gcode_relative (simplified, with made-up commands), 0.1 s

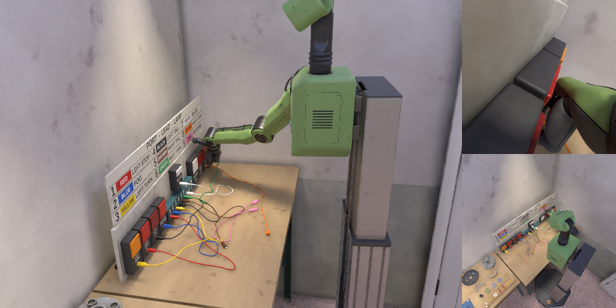R 507 -599 43, 18 5 -98, -7 -100 -6, 1, tips 17 34 107, 18 56 109, 7 46 62, -10 43 56. Base. Camera 141 1209 877, 13 -91 -39, -99 -12 -4

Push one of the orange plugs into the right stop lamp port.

G91 G1 X0.4 Y0.1 Z-0.7 A0.0 B0.5 C-0.2 S0.2
